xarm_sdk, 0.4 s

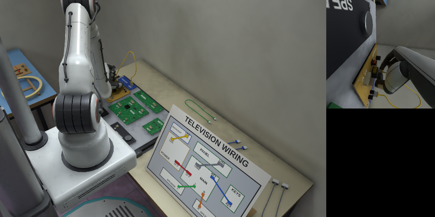R 458 463 52, 83 15 -54, -10 99 13, 1, tips 25 50 154, 26 81 156, 9 64 89, -14 61 79, -31 59 72. Base. Camera -142 -636 967, 47 57 -67, 77 -64 0
arm.set_servo_cartesian([458.4, 462.7, 52.4, 166.4, 56.4, 174.3])
arm.set_gripper_position(4)
arm.move_thumb(24.7, 50.4, 153.7)
arm.move_index(26.2, 81.3, 156.2)
arm.move_middle(9.5, 63.6, 89.4)
arm.move_ring(-14.2, 61.3, 79.4)
arm.move_little(-31.2, 59.4, 72.4)
base.move(0.0, 0.0, 0.0)

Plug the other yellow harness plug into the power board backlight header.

arm.set_servo_cartesian([457.8, 462.6, 49.1, 165.9, 56.3, 173.9])
arm.set_gripper_position(0)
arm.move_thumb(27.7, 62.7, 148.7)
arm.move_index(28.7, 67.4, 149.2)
arm.move_middle(9.5, 63.6, 90.1)
arm.move_ring(-14.3, 61.6, 78.8)
arm.move_little(-30.9, 59.1, 72.9)
